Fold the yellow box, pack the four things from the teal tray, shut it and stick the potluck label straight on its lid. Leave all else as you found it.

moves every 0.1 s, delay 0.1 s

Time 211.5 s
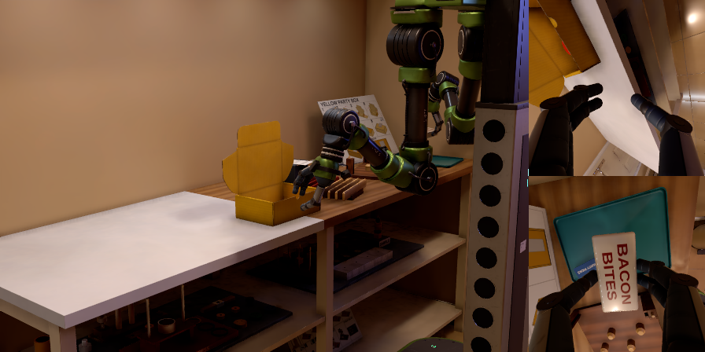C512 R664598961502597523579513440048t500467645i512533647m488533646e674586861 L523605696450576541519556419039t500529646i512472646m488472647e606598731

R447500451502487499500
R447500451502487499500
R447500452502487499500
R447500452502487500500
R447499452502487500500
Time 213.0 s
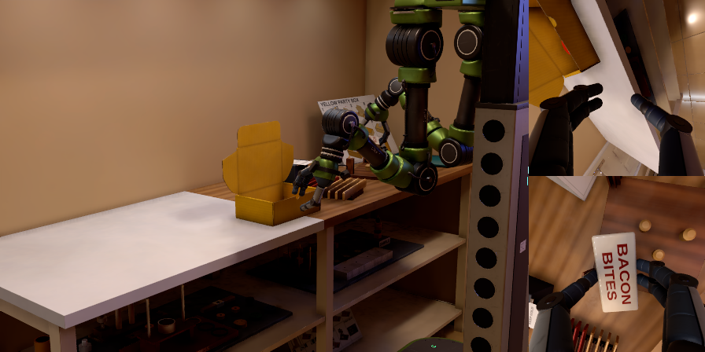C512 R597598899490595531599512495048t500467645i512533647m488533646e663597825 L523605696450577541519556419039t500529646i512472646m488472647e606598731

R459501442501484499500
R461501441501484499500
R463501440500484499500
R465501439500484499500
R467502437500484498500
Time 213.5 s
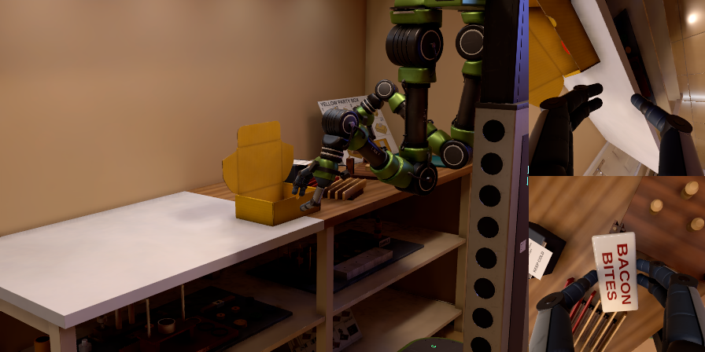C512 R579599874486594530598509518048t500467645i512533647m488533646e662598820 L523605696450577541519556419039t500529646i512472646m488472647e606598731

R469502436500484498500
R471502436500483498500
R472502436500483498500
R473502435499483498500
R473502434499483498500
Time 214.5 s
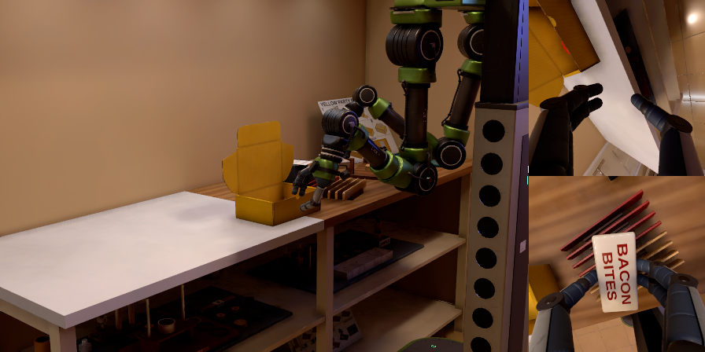C512 R554601819481595523579501562048t500467645i512533647m488533646e651596814 L522605696450577541520556419039t500529646i512472646m488472647e606598731

R466502438499488499500
R462501441499491499500
R458501444499493499500
R454500447
R452500449
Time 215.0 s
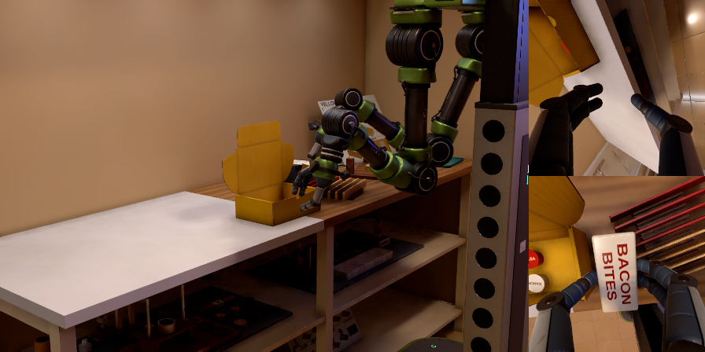C512 R539603793480596519567499574048t500467645i512533647m488533646e636591808 L522605696450577541520556419039t500529646i512472646m488472647e606598731

R451500450
R451500452
R457499459
R466499468
R480499481
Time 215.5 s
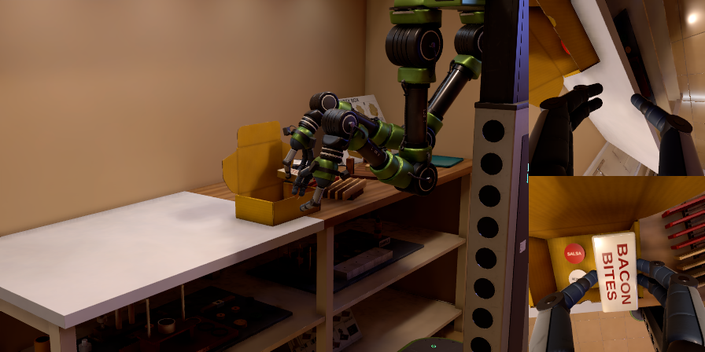C512 R519604772481596518566499575048t500467645i512533647m488533646e619580798 L522606696450577541520556419039t500529646i512472646m488472647e606598731

R491499492
hold
hold
R501499501500499501500
hold
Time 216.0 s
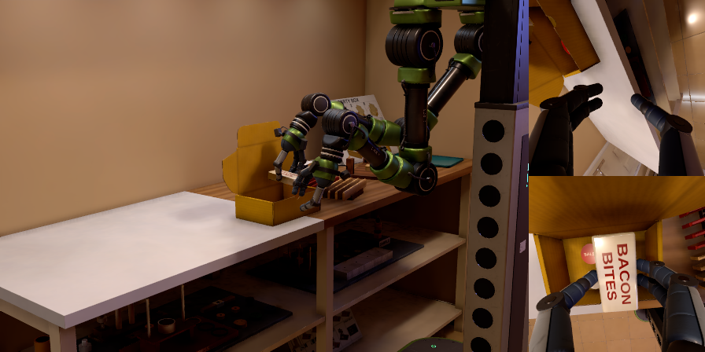C512 R513604767480596518566500575048t500467645i512533647m488533646e614577795 L522605696450576541519556419039t500529646i512472646m488472647e606598731

hold
hold
R501506500499500499500
R501515500498500498500
R500527500497500497500
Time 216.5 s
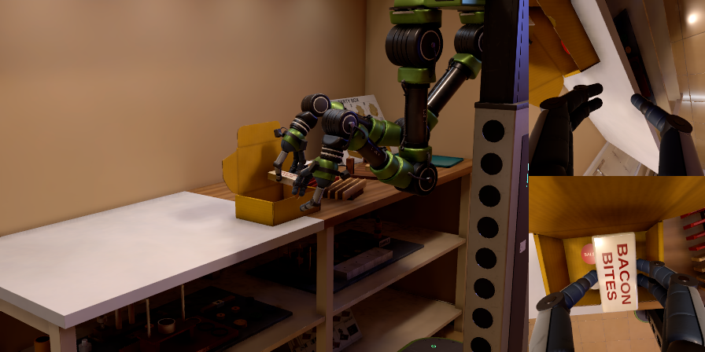C512 R513605766480596517565500576048t500467645i512533647m488533646e615577795 L522605696450576541519556419039t500529646i512472646m488472647e606598731

R500535500497500496500
R500541500496500496500
R500541501496500496500
R500536500497500497500
R501528500498499498500
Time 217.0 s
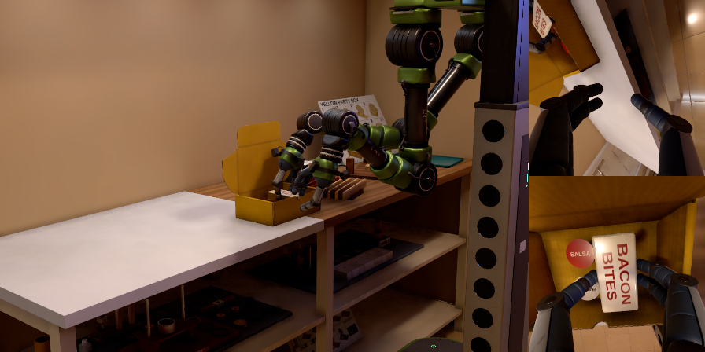C512 R513621767486598513565500576048t500467645i512533647m488533646e615577797 L522606696450576541519556419039t500529646i512472646m488472647e606598731

R501519500
R501513500t500507499i500493498m500493499
Rt500502500i500498500m500498500
Rt500499500i500501500m500501500
R502500500t500498500i500502500m500502500
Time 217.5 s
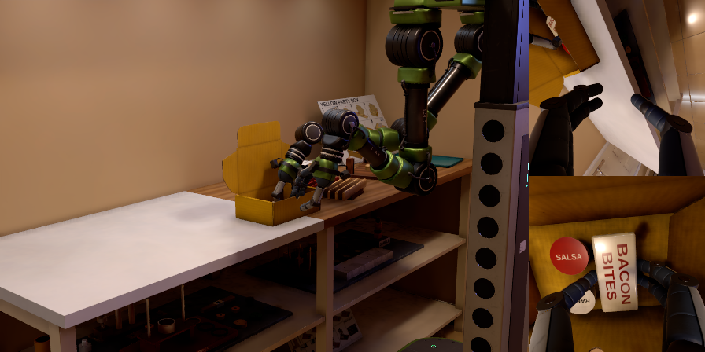C512 R512628766487598511564500576051t500466645i512534647m488534647e614577797 L522605696450576541519556419039t500529646i512472646m488472647e606598731

Rt500497500i500503500m500503500
Rt500496500i500504500m500504500
Rt500495500i500504500m500504500
hold
hold
hold
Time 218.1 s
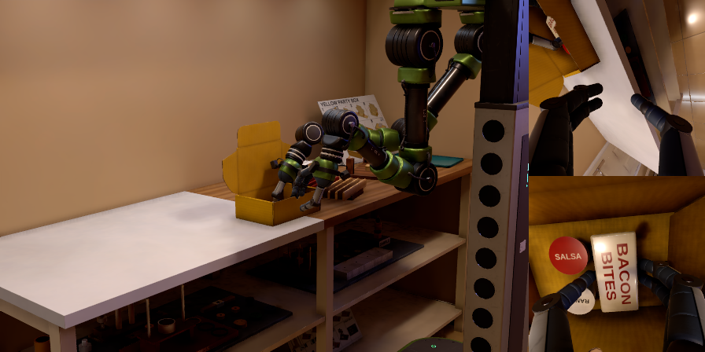C512 R513628766487598511564500576061t500460645i512539647m488538647e615577797 L522606696450576541519556419039t500529646i512472646m488472647e606598731

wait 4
R502499501
hold
hold
hold
R501486501
R501472500
R502452500503500504500
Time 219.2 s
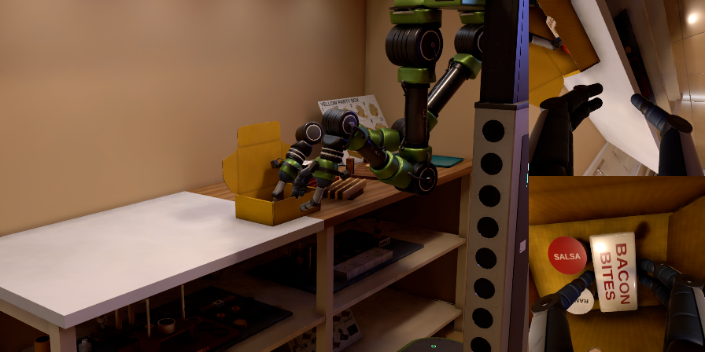C512 R513628767487598511564500576062t500460645i512539646m488539647e615578797 L522605696450576541519556419039t500529646i512472646m488472647e606598731

R506443502505501506500t500499500i500501500m500501500
R518447515506500507500
R531461529505500505500t500498500i500502500m500502500
R542477542
R548487549t500498500i500503500m500503500
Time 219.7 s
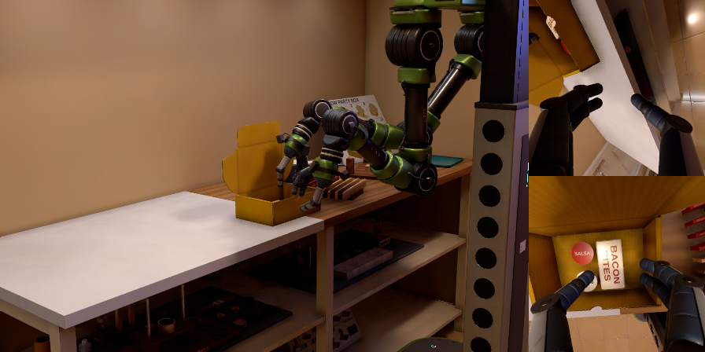C512 R517608770480596517564500576063t500459645i512540646m488539647e619581798 L522606696450576541519556419039t500529646i512472646m488472647e606598731

R549492552500501500500i500502500m500502500
R549494553500502500500t500497500i500503500m500503500
R547495555500503500500
R544496557500505500500t500496500i500504500m500504500
R540496560500506500500
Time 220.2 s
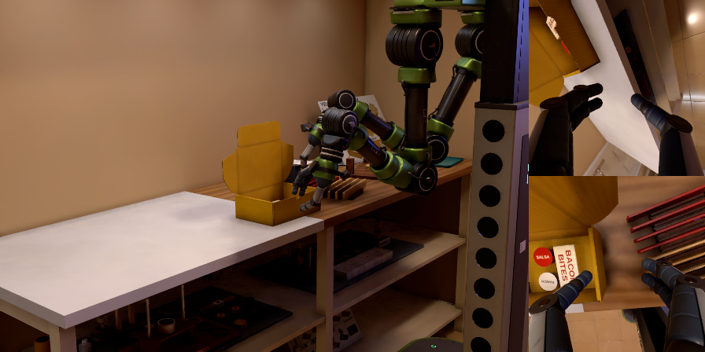C512 R536603792478596517566501575070t500456645i512543646m488543647e635591808 L522605696450576541519556419039t500529646i512472646m488472647e606598731

R537497562500508500500t500497500i500504500m500504500
R534497563499510500500t500497500i500503500m500503500
R532498564499511501500t500497500i500504500m500504500
R531497564499512501500t500496500i500504500m500504500
R531497565500512502500
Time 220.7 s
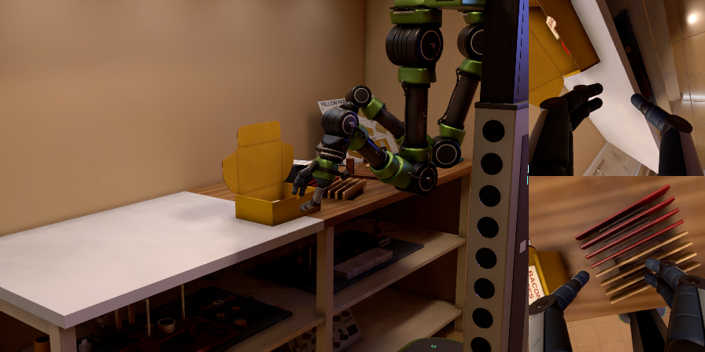C512 R551602818479596518574503567079t500452645i512547647m488547647e648595815 L522605696450576541519556419039t500529646i512472646m488472647e606598731

R530497565499512501500t500496500i500504500m500504500
R530497564499512501500t500496500
R530497564499512501500t500496500i500504500m500504500
R531497564500512502500t500497500i500503500m500503500
R531497564500511502500t500496500i500504500m500504500
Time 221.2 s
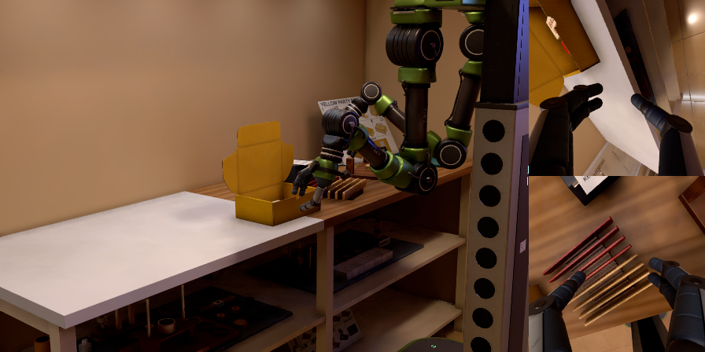C512 R563601846480596520584506553089t500446645i512552647m488552647e656597819 L522605696450576541519556419039t500529646i512472646m488472647e606598731

R532498563499511501500i500504500m500504500
R532498562499511501500t500496500i500504500m500504500
R533498562498512501500t500497500i500504500m500504500
R534498562498512501500t500497500
R535498562498512500500i500502500m500502500
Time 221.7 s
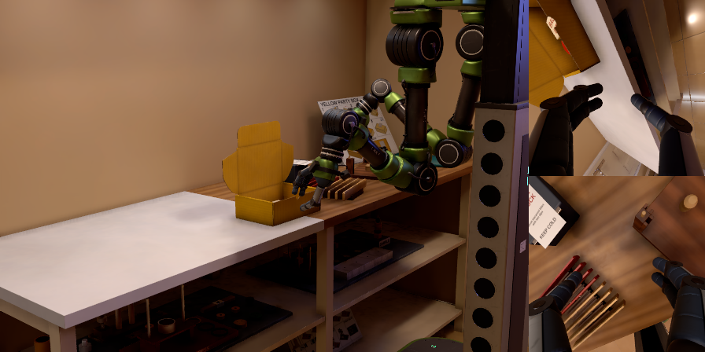C512 R576600873481596521592510539099t500441645i512558647m488558647e658597824 L523605696450576541519556419039t500529646i512472646m488472647e606598731

R535498562499511500500t500498500
R536499561498511500500i500502500m500502500
R537499560498511500500
R538499560497511499500t500499500i500501500
R538499559497511499500
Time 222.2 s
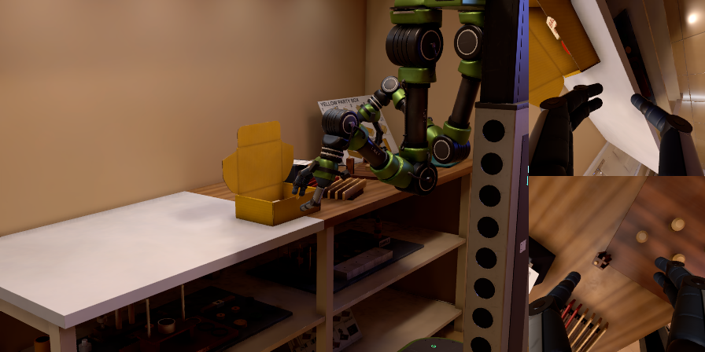C512 R591599899484597520597512522104t500439645i512560647m488560647e658595833 L523605696450576541519556419039t500529646i512472646m488472647e606598731

R539499559497511499500
R540499558497511499500
R540499558497511499500
R540500558497511499500
R540500558497511499500
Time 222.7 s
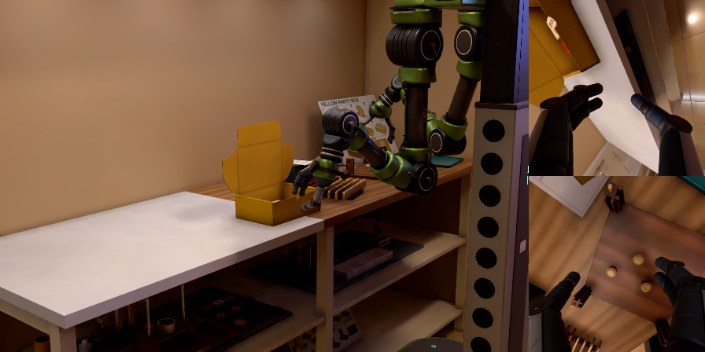C512 R607599925488598517599511506105t500438645i512561647m488561647e658591848 L523605696450576541519556419039t500529646i512472646m488472647e606598731

R541500558497511499500
R541499557497511499500
R541499557497511499500
R541499557497511499500
R541500557497510499500
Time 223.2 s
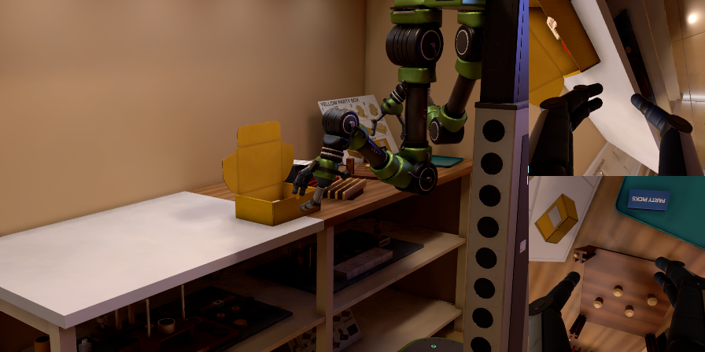C512 R622600947491599513599510491105t500438645i512561647m488561647e662583864 L523605696450576541519556419039t500529646i512472646m488472647e606598731

R540502556497510499500
R535513551496509497500
R529526543496508496500
R518535527495505494500
R509536512496503494500
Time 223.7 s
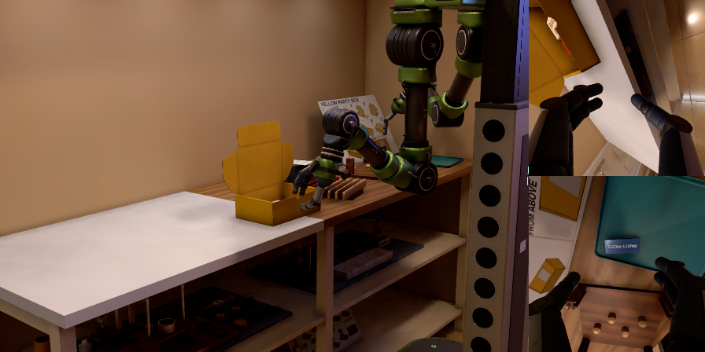C512 R640604973496600507597506475105t500438645i512561647m488561647e666570881 L523605696450576541519556419039t500529646i512472646m488472647e606598731

R502525502
hold
hold
hold
hold
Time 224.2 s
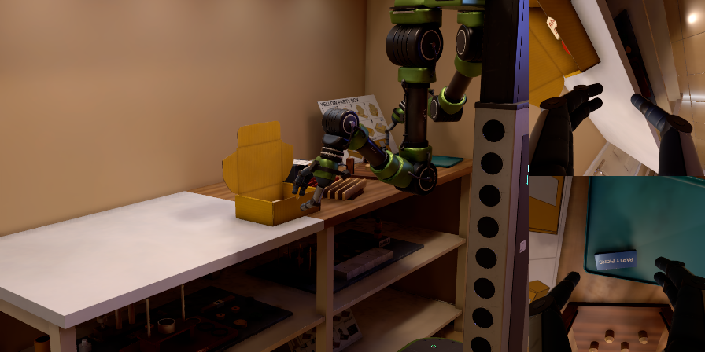C512 R642614976501600503596500473105t500438645i512561647m488561647e666566884 L523605696450576541519556419039t500529646i512472646m488472647e606598731

hold
R500499499
R499499499
R499499498
hold
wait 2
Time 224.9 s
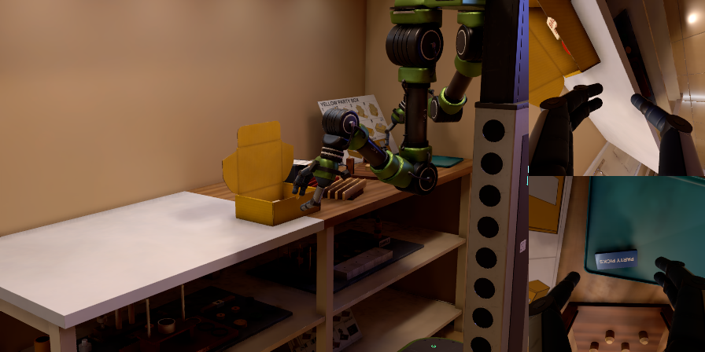C512 R642614976501600503596500473105t500438645i512561647m488561647e666567884 L523605696450576541519556419039t500529646i512472646m488472647e606598731

R500503499t500501500
R500507499t500505501i500497500m500497500
R500513499t500503500
R500517499t500503500i500498500m500498500
R500520499500501500500t500507501i500495501m500495501
R500522500t500501500i500499500m500500499
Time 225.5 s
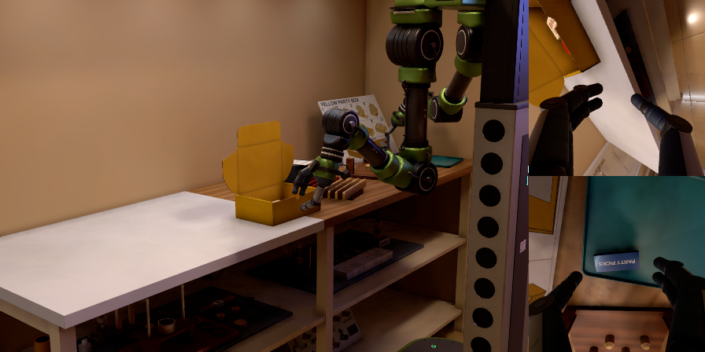C512 R641618976501600503596500473100t500442646i512558647m488558647e666567883 L523605696450576541519556419039t500529646i512472646m488472647e606598731

R500522499t500503500i500497500m500497500
R500521499t500500499
R501518499t500501500i500499500
R501514499t500506500i500496500m500495500
R501508499t500501500i500499500m500499500
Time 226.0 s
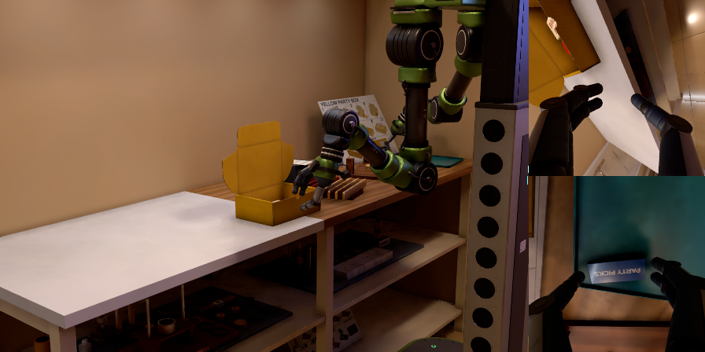C512 R641627976501600503596500472093t500445646i512555647m488556647e665567884 L523605696450576541519556419039t500529646i512472646m488472647e606598731

Rt500505500i500496500m500496500
Rt500497500i500500499m500501500
Rt500503500i500497500m500496500
Rt500504500i500496500m500495500
Rt500504500i500495500
Rt500504500i500495500m500495500
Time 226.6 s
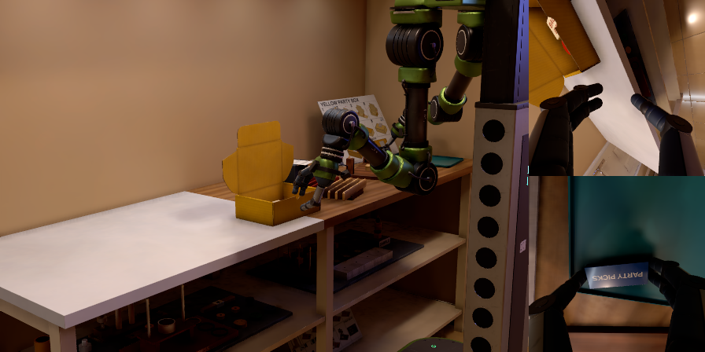C512 R642630976501600503596500472085t500450646i512551647m488552647e665567884 L523605696450576541519556419039t500529646i512472646m488472647e606598731

Rt500499500i500501500m500495500
Ri500501500m500494500
Rt500503500i500497500m500498500
Rt500508500i500493500m500495501
Rt500513499i500490500m500492500
Rt500513499m500491500
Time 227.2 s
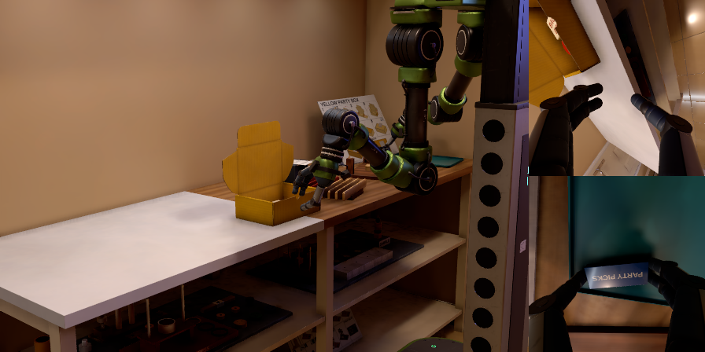C512 R642630976501600503596500472082t500451646i512549647m488550646e665567884 L523605696450576541519556419039t500529646i512472646m488472647e606598731

R500500499i500489500m500489500
hold
hold
R500489499
R500477499
R500458499502500502500
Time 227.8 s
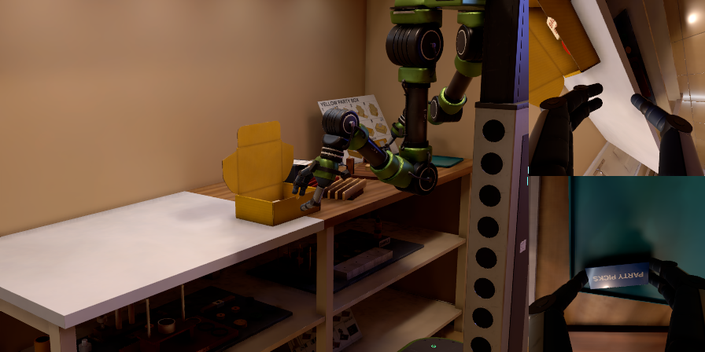C512 R642629976501600503596499472080t500453645i512549647m488549646e665567884 L523605696450576541519556419039t500529646i512472646m488472647e606598731

R501444498504500504500
R499435495506499506500
R496436489506498508500
R484452473505495506500
R473471458504493504500
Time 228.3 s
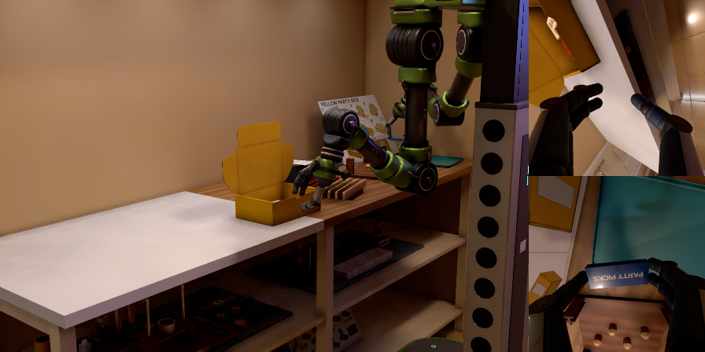C512 R641605975494599510596508473079t500452645i512549647m488549646e667570881 L523605696450576541519556419039t500529646i512472646m488472647e606598731

R463488445503490501500
R460495441502489500500
R459498440502489500500
R459500440501489500500
R459500440501489500500
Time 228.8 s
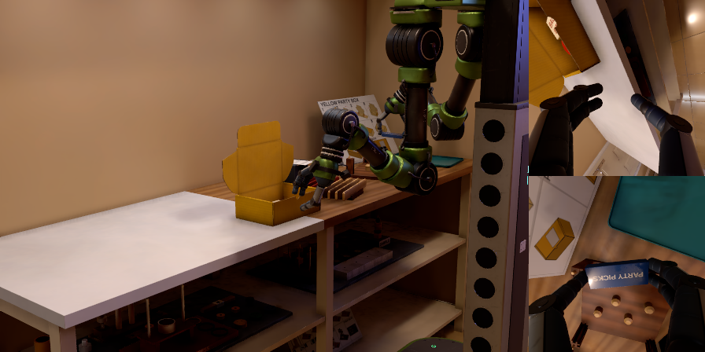C512 R626600953491599514599511487079t500452645i512549647m488549646e663581867 L523605696450577541519556419039t500529646i512472646m488472647e606598731

R460500440502489500500
R460500440502489500500
R460500440502489500500
R460500440501489500500
R461500440501489500500
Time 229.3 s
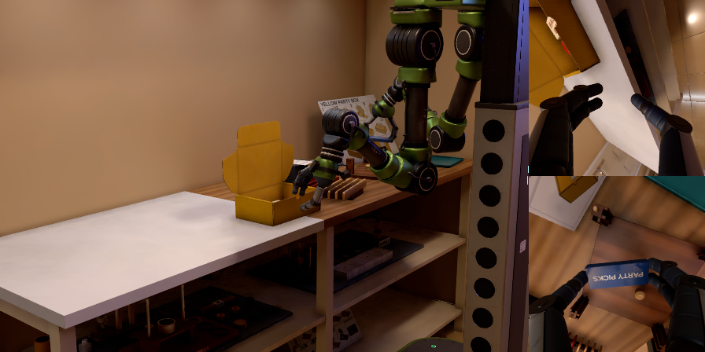C512 R610600930489598515599511502079t500452645i512549647m488549646e659590851 L523605696450577541519556419039t500529646i512472646m488472647e606598731

R462500440501489500500
R463500439501488499500
R463500439501488499500
R464501439501489499500
R465501438501489500500
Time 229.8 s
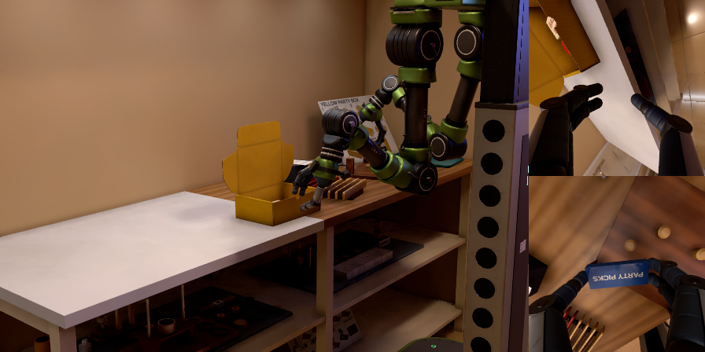C512 R592600902488598516598509520079t500452645i512549647m488549646e656594838 L523605696450577541519556419039t500529646i512472646m488472647e606598731

R466501438501489500500
R467501438501488499500
R468501437500488499500
R469501437500488499500
R470502436500488499500
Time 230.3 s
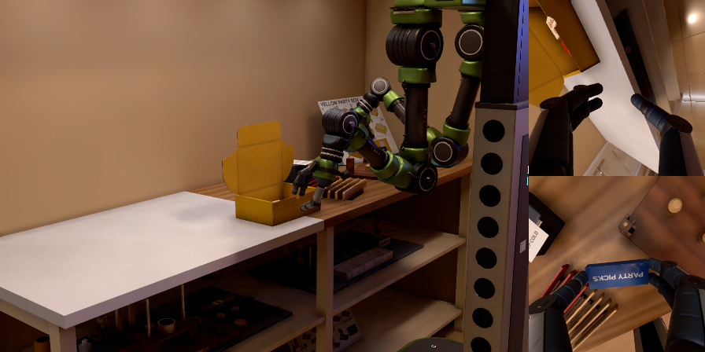C512 R577601875487598516593507536079t500452645i512549647m488549646e656596828 L523605696450577541519556419039t500529646i512472646m488472647e606598731

R471502436500488499500
R471502436499488498500
R472502435499488498500
R472503435499488498500
R473503435499488498500
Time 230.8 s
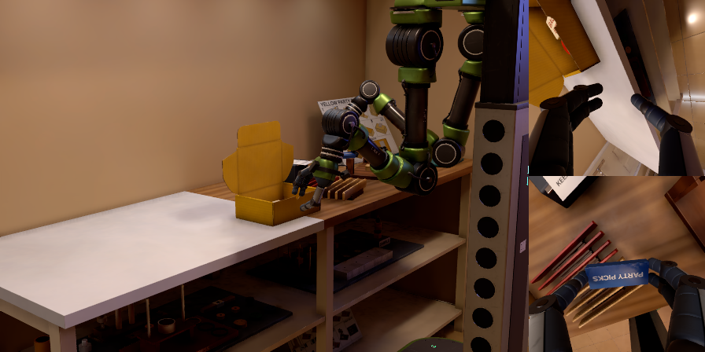C512 R565602848487598514585504552079t500452645i512549647m488549646e653596822 L522605696450577541519556419039t500529646i512472646m488472647e606598731

R474503435499488498500
R474502435499488498500
R473502435499488499500
R473502435499488499500
R471502436499489499500
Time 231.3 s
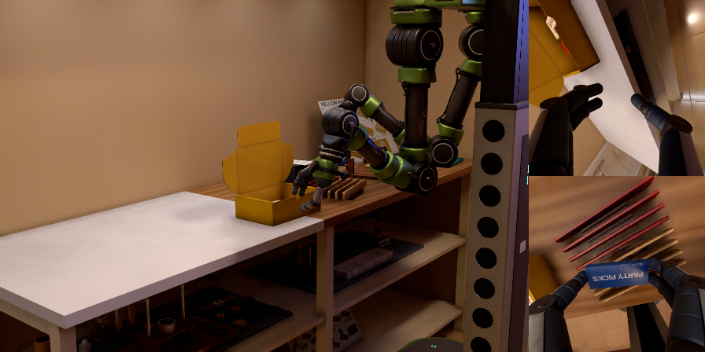C512 R553604820489599511575501566079t500452645i512549647m488549646e646595817 L522605696450577541520556419039t500529646i512472646m488472647e606598731

R469502437499490498500
R466502439499492499500
R463501441500494500500
R461501443500496500500
R458501445
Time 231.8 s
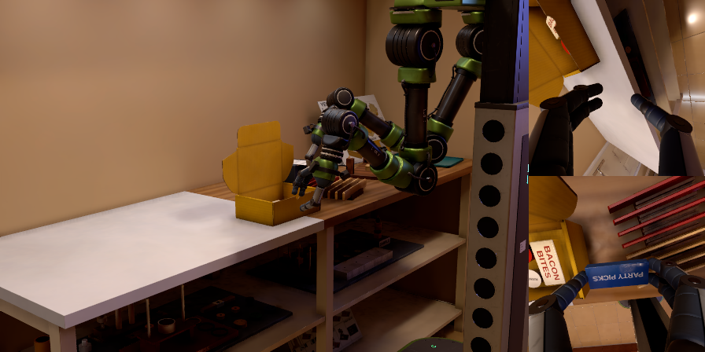C512 R539605793490599510566499575079t500452645i512549647m488549646e634590810 L522606696450577541520556419039t500529646i512472646m488472647e606598731

R456501447
R454501447
R455500449
R461500456
R469499465
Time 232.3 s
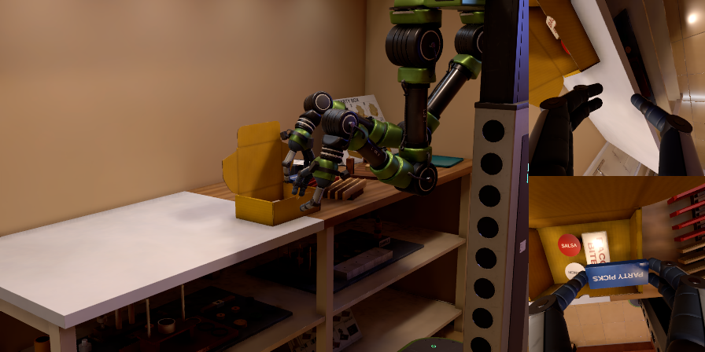C512 R520606770491599510565499576079t500452645i512549647m488549646e617580800 L522606696450577541520556419039t500529646i512472646m488472647e606598731

R481499479
hold
hold
hold
hold
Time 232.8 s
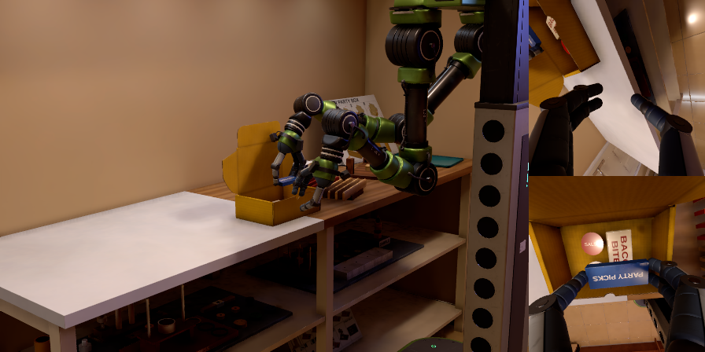C512 R513606763490599510565499576079t500452645i512549647m488549646e610573795 L522605696450576541519556419039t500529646i512472646m488472647e606598731

hold
hold
hold
R502499501
hold
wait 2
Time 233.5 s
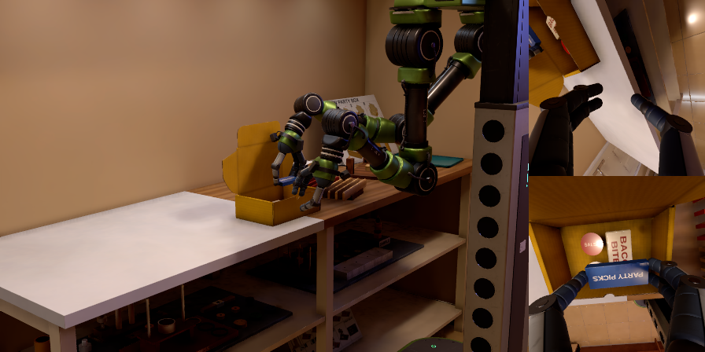C512 R513606763490599509565500576079t500452645i512549647m488549646e611574795 L522605696450576541519556419039t500529646i512472646m488472647e606598731

R502508500499500499500
R502517500497500497500
R502530500496500495500
R501536500494500495500
R501536500495500495500
R501531500
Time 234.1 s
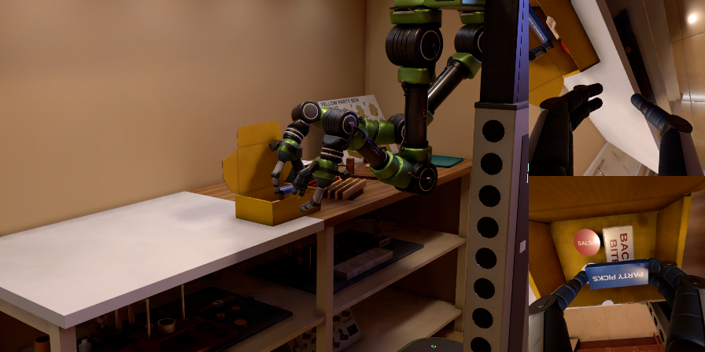C512 R514612763494600506565499576079t500452645i512549647m488549646e610574796 L522605696450576541519556419039t500529646i512472646m488472647e606598731

R502522500
R502515500t500509500i500492500m500492500
Rt500503500i500497500m500497500
R501503500t500499500i500501500m500501500
Rt500498500i500502500m500502500
